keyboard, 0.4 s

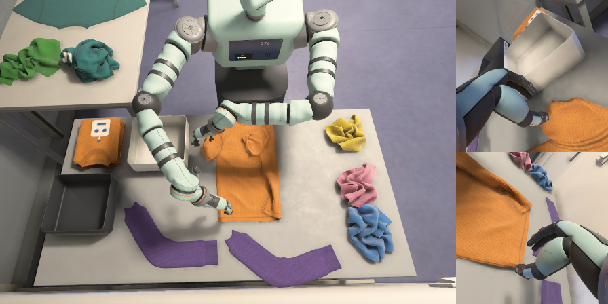R -58 963 238, 0 100 0, 94 0 -34, 37, tips 13 15 104, 17 64 106, 3 64 105. L -121 954 496, 0 100 0, 98 0 20, 36, tips 13 -15 105, 18 -64 105, 3 -64 105. Base. Camera 1797, -3 91 42, 100 3 0

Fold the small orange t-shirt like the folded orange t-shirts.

R> d1 f33 s4 L> a10 f39
